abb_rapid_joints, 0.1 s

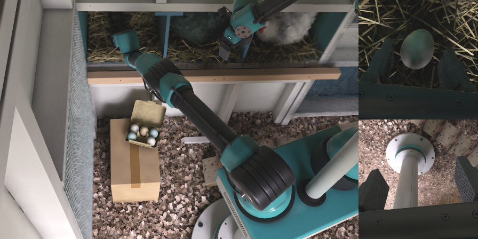R joints -30 42 116 -30 36 37, 530 0 900, 0 0 -100, 34 -94 0, 94. L joints 14 92 37 -111 -4 -95, 961 278 625, 75 -12 -66, -11 -99 6, 62. Camera -243 655 1929, 46 -29 -84, -40 -91 9
T_ROB_R: MoveAbsJ [-30.0,42.4,115.9,-30.3,36.0,37.0], vmax, fine, tool0;
T_ROB_R: g_MoveTo 94.0;
T_ROB_L: MoveAbsJ [14.1,92.2,37.5,-110.6,-4.4,-95.2], vmax, fine, tool0;
T_ROB_L: g_MoveTo 62.4;

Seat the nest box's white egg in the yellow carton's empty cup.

T_ROB_L: MoveAbsJ [13.3,92.7,37.4,-91.5,-7.2,-117.8], vmax, fine, tool0;
T_ROB_L: g_MoveTo 59.4;
